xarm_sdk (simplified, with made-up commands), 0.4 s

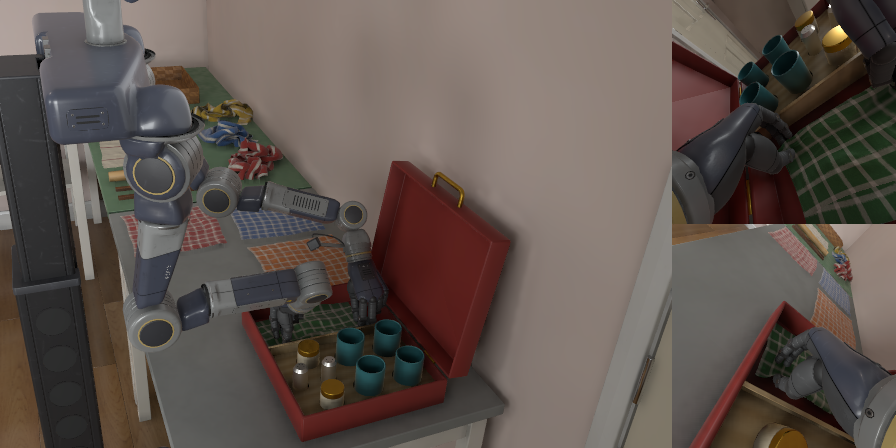R 329 -93 37, 0 0 -100, 0 100 0, 18, tips 15 31 124, 24 62 126, 6 66 125, -10 41 61, -22 40 57. L 514 -92 37, 0 0 -100, 0 100 0, 14, tips 16 -33 124, 23 -64 125, 7 -59 124, -10 -41 62, -22 -40 57. Base. Camera -80 -1214 952, 37 80 -47, 92 -39 5
right.set_servo_cartesian([329.3, -92.9, 36.9, -180.0, 0.1, -179.9])
right.set_gripper_position(156)
right.move_thumb(14.5, 31.4, 123.9)
right.move_index(24.2, 62.4, 126.1)
right.move_middle(5.9, 65.6, 124.9)
right.move_ring(-9.9, 41.3, 61.4)
right.move_little(-21.8, 39.9, 56.8)
left.set_servo_cartesian([513.7, -92.4, 36.5, 180.0, 0.1, -179.8])
left.set_gripper_position(121)
left.move_thumb(15.8, -33.1, 123.9)
left.move_index(23.5, -64.2, 125.2)
left.move_middle(6.6, -59.2, 124.2)
left.move_ring(-9.8, -40.9, 61.5)
left.move_little(-21.9, -40.0, 56.8)
base.move(0.0, 0.0, 0.0)

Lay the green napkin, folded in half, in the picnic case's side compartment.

right.set_servo_cartesian([329.3, -92.4, 36.9, -179.9, 0.0, -179.9])
right.set_gripper_position(223)
right.move_thumb(15.3, 26.5, 124.6)
right.move_index(24.1, 67.3, 125.1)
right.move_middle(5.8, 66.0, 125.1)
right.move_ring(-9.9, 41.2, 64.4)
right.move_little(-21.6, 39.8, 58.5)
left.set_servo_cartesian([513.7, -93.0, 36.8, 180.0, 0.1, -179.8])
left.set_gripper_position(239)
left.move_thumb(14.6, -26.6, 124.5)
left.move_index(23.3, -67.2, 125.4)
left.move_middle(5.7, -71.7, 125.0)
left.move_ring(-9.8, -40.6, 64.0)
left.move_little(-21.6, -39.8, 58.5)
